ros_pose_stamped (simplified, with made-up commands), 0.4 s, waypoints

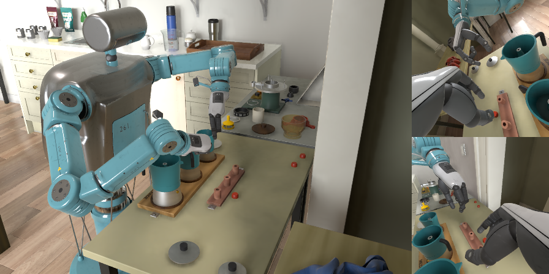R 474 -122 212, -44 53 -73, 78 63 -1, 26, tips 15 18 125, 16 74 125, 6 44 74. L 480 24 211, 0 0 -100, -38 92 0, 17, tips 16 -23 124, 16 -66 124, 6 -44 73. Base. Camera 937 -996 740, -39 81 -44, 90 43 -2
right_pose: {position: {x: 0.4743, y: -0.1219, z: 0.2119}, orientation: {x: -0.402, y: -0.837, z: -0.158, w: 0.335}}
right_gripper: {position: 0.0260}
right_thumb: {thumb_x: 0.0154, thumb_y: 0.0179, thumb_z: 0.1245}
right_index: {index_x: 0.0156, index_y: 0.0740, index_z: 0.1254}
right_middle: {middle_x: 0.0059, middle_y: 0.0438, middle_z: 0.0742}
left_pose: {position: {x: 0.4802, y: 0.0235, z: 0.2106}, orientation: {x: 0.194, y: -0.981, z: 0.001, w: 0.001}}
left_gripper: {position: 0.0167}
left_thumb: {thumb_x: 0.0158, thumb_y: -0.0230, thumb_z: 0.1238}
left_index: {index_x: 0.0162, index_y: -0.0656, index_z: 0.1242}
left_middle: {middle_x: 0.0061, middle_y: -0.0438, middle_z: 0.0732}
base: {forward: 0.0000, left: 0.0000, turn_left: 0.000}

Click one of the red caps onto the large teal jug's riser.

right_pose: {position: {x: 0.5310, y: -0.0520, z: 0.2069}, orientation: {x: -0.332, y: -0.907, z: -0.089, w: 0.242}}
right_gripper: {position: 0.0190}
right_thumb: {thumb_x: 0.0154, thumb_y: 0.0245, thumb_z: 0.1234}
right_index: {index_x: 0.0156, index_y: 0.0677, index_z: 0.1243}
right_middle: {middle_x: 0.0069, middle_y: 0.0437, middle_z: 0.0741}
left_pose: {position: {x: 0.5369, y: 0.1037, z: 0.2000}, orientation: {x: 0.301, y: -0.954, z: -0.001, w: 0.003}}
left_gripper: {position: 0.0219}
left_thumb: {thumb_x: 0.0154, thumb_y: -0.0206, thumb_z: 0.1248}
left_index: {index_x: 0.0152, index_y: -0.0726, index_z: 0.1251}
left_middle: {middle_x: 0.0069, middle_y: -0.0439, middle_z: 0.0743}
